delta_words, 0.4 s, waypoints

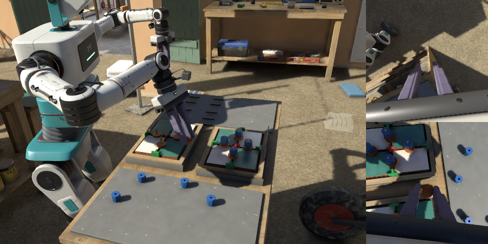R -11 547 887, 33 92 -22, -55 0 -84, 31. L -116 533 1563, 0 100 0, 63 0 78, 29. Camera 659, -2 48 88, 100 4 0

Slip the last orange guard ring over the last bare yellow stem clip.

R left 47 down 5 away 154 tipaway 0 close 30 L right 0 tipaway 0
